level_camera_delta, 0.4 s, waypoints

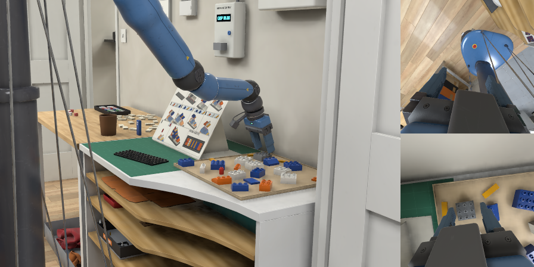R 236 396 1762, 30 93 19, 55 0 -84, 60. L -573 351 1535, -2 100 -8, 90 -1 -43, 94. Base. Camera 451, 0 19 98, 100 -1 0

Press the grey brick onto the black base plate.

R496511503500501500500 L500500500 B500500500
